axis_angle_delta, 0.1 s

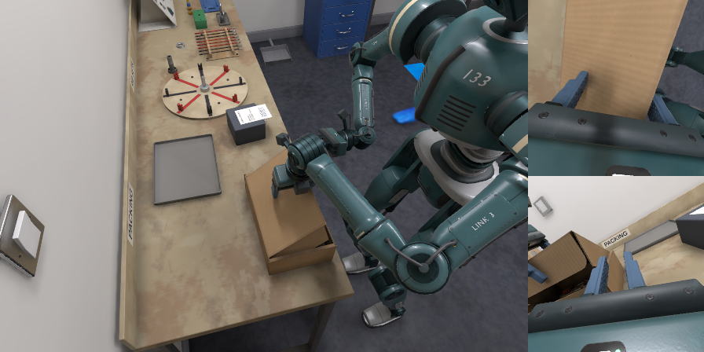R 355 -188 106, 99 3 11, 6 -96 -29, 26. L 445 -9 139, 2 -26 -96, -100 -2 -2, 83. Base. Camera 628 501 849, -13 -62 -77, -97 23 -2

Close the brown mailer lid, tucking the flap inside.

right position: 0.3 -3.4 0.5; rotation: 0.89 0.42 -0.16 9.1
left position: -0.7 0.0 -1.3; rotation: 0.06 -1.00 0.00 8.1; gripper: 7.7
base: 0.0 0.0 0.0
